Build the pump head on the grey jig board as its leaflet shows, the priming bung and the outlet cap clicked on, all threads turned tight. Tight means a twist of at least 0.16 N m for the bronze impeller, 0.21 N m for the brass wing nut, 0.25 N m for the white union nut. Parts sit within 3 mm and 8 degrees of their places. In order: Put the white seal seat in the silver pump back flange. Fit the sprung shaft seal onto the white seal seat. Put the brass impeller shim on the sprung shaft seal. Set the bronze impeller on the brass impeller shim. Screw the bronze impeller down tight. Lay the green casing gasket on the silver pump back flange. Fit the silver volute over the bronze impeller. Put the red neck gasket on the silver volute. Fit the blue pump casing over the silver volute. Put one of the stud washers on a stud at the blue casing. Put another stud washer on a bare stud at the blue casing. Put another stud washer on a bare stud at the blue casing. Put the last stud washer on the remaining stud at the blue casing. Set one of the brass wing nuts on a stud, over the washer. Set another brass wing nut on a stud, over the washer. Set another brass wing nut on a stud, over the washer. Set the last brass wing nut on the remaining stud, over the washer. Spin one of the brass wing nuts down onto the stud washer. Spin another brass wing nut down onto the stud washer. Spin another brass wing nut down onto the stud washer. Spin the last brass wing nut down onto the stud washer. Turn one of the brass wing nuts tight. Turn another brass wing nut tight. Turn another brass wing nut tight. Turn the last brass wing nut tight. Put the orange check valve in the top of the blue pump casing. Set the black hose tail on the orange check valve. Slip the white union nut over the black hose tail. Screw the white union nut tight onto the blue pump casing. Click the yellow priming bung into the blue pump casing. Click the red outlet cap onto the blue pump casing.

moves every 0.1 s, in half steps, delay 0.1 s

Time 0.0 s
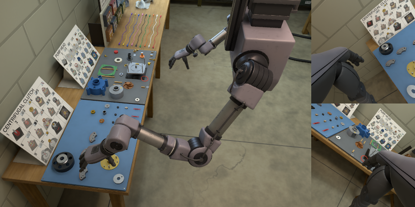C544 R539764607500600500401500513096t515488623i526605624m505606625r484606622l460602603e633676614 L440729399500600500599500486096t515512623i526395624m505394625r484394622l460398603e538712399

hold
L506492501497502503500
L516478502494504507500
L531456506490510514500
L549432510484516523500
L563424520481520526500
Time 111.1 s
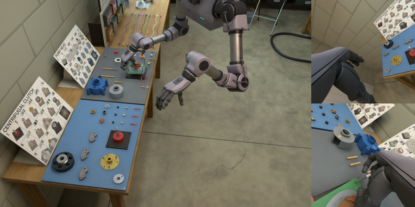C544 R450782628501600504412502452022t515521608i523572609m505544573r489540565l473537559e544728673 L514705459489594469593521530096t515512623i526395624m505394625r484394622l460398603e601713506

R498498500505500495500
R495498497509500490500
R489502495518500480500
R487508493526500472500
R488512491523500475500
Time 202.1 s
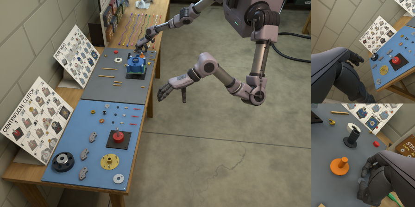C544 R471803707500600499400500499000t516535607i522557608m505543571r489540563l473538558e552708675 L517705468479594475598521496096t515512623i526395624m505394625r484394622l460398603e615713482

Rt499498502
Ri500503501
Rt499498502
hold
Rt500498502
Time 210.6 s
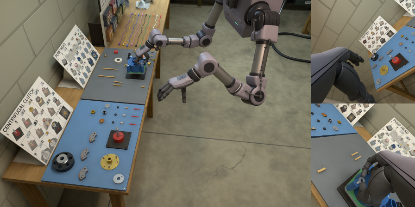C544 R476771626500600500402500479004t516532608i522559610m505544565r488542558l472540552e579728637 L517705468479594475598521496096t515512623i526395624m505394625r484394622l460398603e615713482

Rt501504498
R499504498t501503498m500500501
R499508498i500497499r500500501l500499501
R500510498t501503499m500500502r500499502
R500510500m500499502l500499502
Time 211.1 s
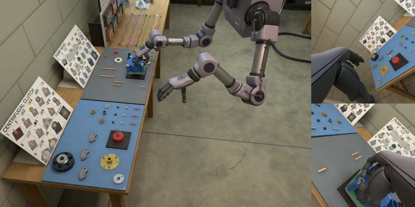C544 R475773626500600500402500479004t516532608i522559610m505544566r488542559l473539553e579728637 L517705468479594475598521496096t515512623i526395624m505394625r484394622l460398603e615713482

R500512500t500502499m500499502r500499502
R500512500m500500502
R500512500i500498498r500500502l500500501
R500512500i500498499m500500502l500500501
R500510500l500500501
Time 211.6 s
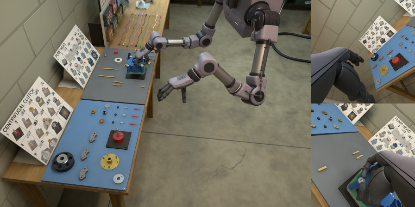C544 R475776626500600500402500479004t516532608i522559610m505544569r489541561l473539555e579728637 L517705468479594475598521496096t515512623i526395624m505394625r484394622l460398603e615713482

R500508500t501503499
R500500500t501504499i500497499m500500499r500500499
Rm500500498l500500499
Rm500500497r500501498l500500498
hold
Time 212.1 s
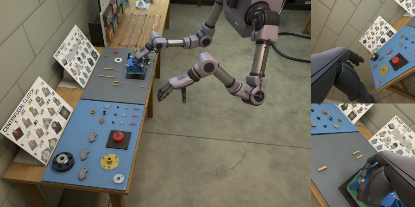C544 R475776626500600500402500479004t516532608i522559610m505544568r488541561l473539555e579728637 L517705468479594475598521496096t515512623i526395624m505394625r484394622l460398603e615713482

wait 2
Rt501502499i500498499
Rt500501500i500499500
Rt500499500i500501500
hold
Rt500498500i500502500
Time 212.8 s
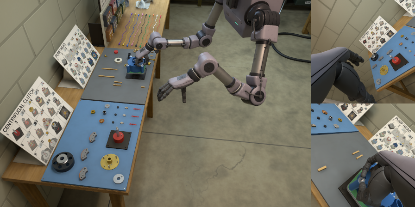C544 R475776626500600500402500479004t516532608i522559610m505544567r488542559l473538554e579728637 L516705468479594475598521496096t515512623i526395624m505394625r484394622l460398603e615713482

Rt500498500i500502500
Rt500494501i500504500
Rt500495500i501505500m500500503r500499503l500499502
Rt500498500m500500505r500499504l500499504
Rm500500506r500499505l500499504
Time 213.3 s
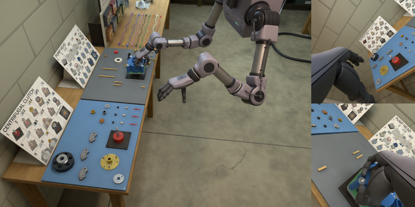C544 R475776626500600500402500479013t516526608i522565610m505543569r489541562l473538556e579728637 L517705468479594475598521496096t515512623i526395624m505394625r484394622l460398603e615713482

Rt500501500m500500504l500500503
Rr500499502l500500502
R500498500m500500501
R500496500m500500501r500500501
R500488500
R502472500
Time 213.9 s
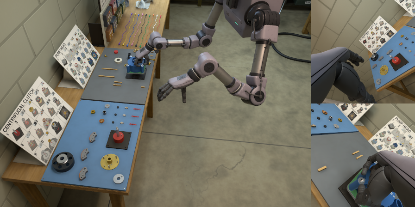C544 R475776626500600500402500479012t516527608i523565610m505543574r489540566l473537559e579728637 L517705468479594475598521496096t515512623i526395624m505394625r484394622l460398603e615713482

R500464500
R500466500500500498500
R500472500
hold
hold
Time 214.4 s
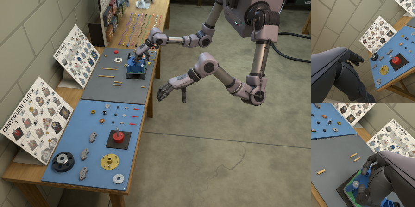C544 R475767626501600500402501479012t516527608i523565610m505543574r489540566l473537559e578728636 L516705468479594475598521496096t515512623i526395624m505394625r484394622l460398603e615713482

hold
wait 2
R500498500 L500504500
Re498508500 L500510500e500510500
Re498516500 L500514500e498516500
Re496520499 L500518500e498520500
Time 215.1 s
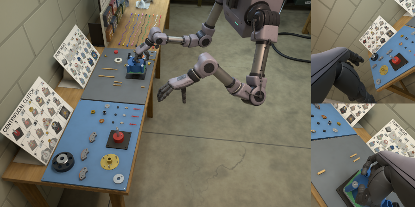C544 R475767626501600500402501479012t516527608i523565610m505543574r489540566l473537559e578729636 L516706468479594475598521496096t515512623i526395624m505394625r484394622l460398603e615714482

Re496522499 L500520500e500522500
Re494526499 L500528500e500528500
Re492530500 L500532500e500532500
R498498500e492532500 L500534500e500534500
Re490534499 L500536500e500538500
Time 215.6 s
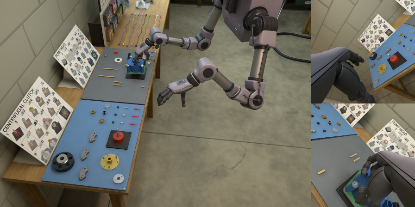C544 R475767626501600500402501479012t516527608i523565610m505543574r489540566l473537559e577735636 L516713468479594475598521496096t515512623i526395624m505394625r484394622l460398603e615721482

Re490536498 L500540500e500540500
Re488538497 L500542500e500542500
Re488536499 L500542500e500542500
Re486536498 L500544500e502542500
Re486534498 L500542500e502542500
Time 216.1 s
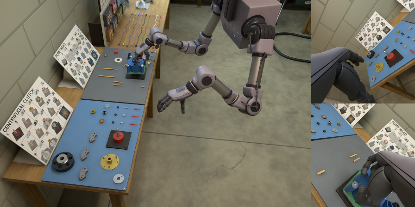C544 R475767626501600500402501479012t516527608i523565610m505543574r489540566l473537559e574745635 L516724468479594475598521496096t515512623i526395624m505394625r484394622l460398603e615732482

Re486534498 L500542500e502542500
Re484534498 L500542500e500540500
R500500500e484534498 L500540500e500540500
Re482534497 L500538500e498540500
R500500500e482534497 L500534500e497540497
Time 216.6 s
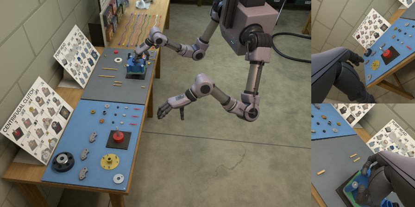C544 R475767626501600500402501479012t516527608i523565610m505543574r489540566l473537559e570754634 L517736468479594475598521496096t515512623i526395624m505394625r484394622l460398603e615743482

Re483530496 L500530500e497536497
Re486524497 L500526500e499528498
R500500500e488518499 L500522500e500522500
Re492514500 L500520500e500518500
R500502500 L500516500e500514500
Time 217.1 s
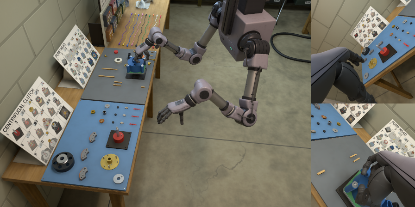C544 R475767626501600500402501479012t516527608i523565610m505543574r489540566l473537559e566762633 L517744468479594475598521496096t515512623i526395624m505394625r484394622l460398603e615752482

L500510500e500508500
hold
hold
B500499500
B497492500
B493480500
